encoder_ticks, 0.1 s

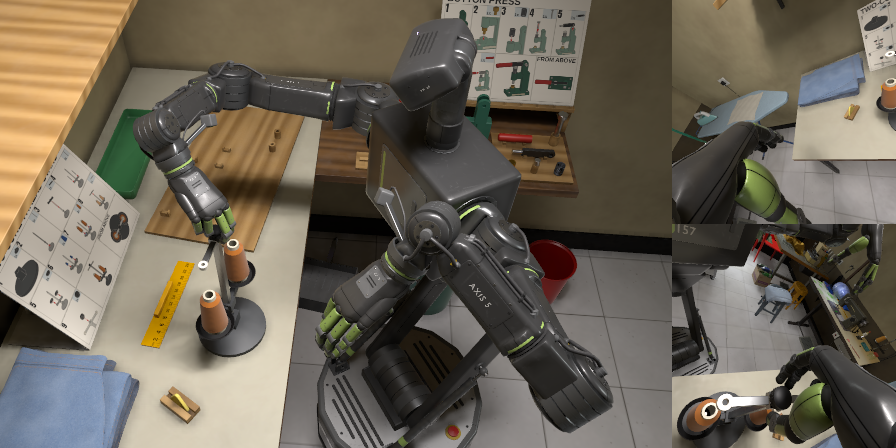R joints 96 36 -74 83 124 -90 -57, 457 -105 357, 1 -1 -100, -36 93 -1, 36, tips 15 21 125, 24 72 125, 7 72 125, -9 40 66, -21 39 59. L joints 124 70 -74 129 98 -101 60, 343 257 447, 0 -1 -100, -100 0 0, 96, tips 15 12 123, 21 -106 124, 4 -106 125, -13 -107 122, -28 -104 102. Torso joints 465. Base. Camera 633 724 1311, -31 -58 -75, -89 45 2
3137,2457,1204,2997,3461,1021,1398,36,15,21,125,24,72,125,7,72,125,-9,40,66,-21,39,59,3459,2844,1209,3515,3164,900,2729,96,15,12,123,21,-106,124,4,-106,125,-13,-107,122,-28,-104,102,465,0,0,2048

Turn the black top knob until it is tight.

3138,2358,1203,2869,3495,844,1140,26,15,27,124,24,68,125,7,68,125,-10,40,66,-21,39,59,3458,2847,1209,3519,3163,902,2730,96,15,12,123,21,-106,124,4,-106,125,-13,-107,122,-28,-104,102,467,0,0,2048
